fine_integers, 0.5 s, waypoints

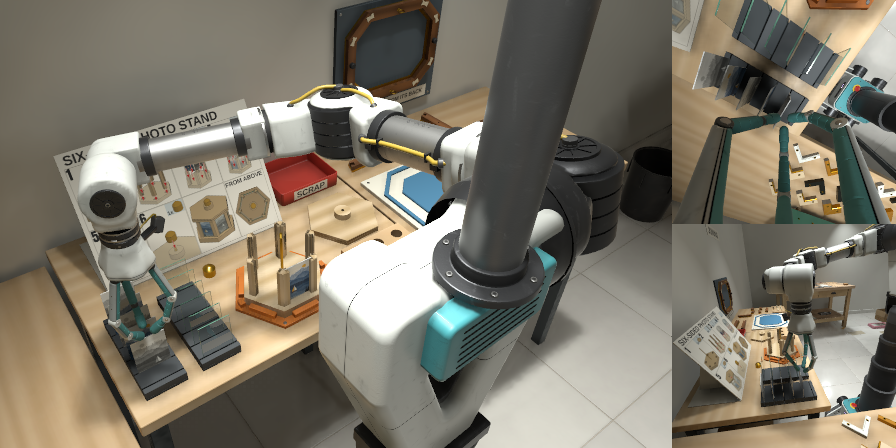R 501 137 123, -3 1 -100, -100 4 3, 13, tips 0 -13 199, 11 6 199, -11 6 199. Camera -220 324 937, 59 -49 -64, -62 -78 3
50147,13699,12348,21672,-22547,-362,1319,0,-1301,19931,1118,649,19936,-1132,649,19920

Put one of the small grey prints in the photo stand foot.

50136,13727,9373,21666,-22542,-355,490,0,-880,19930,703,441,19935,-732,449,19920
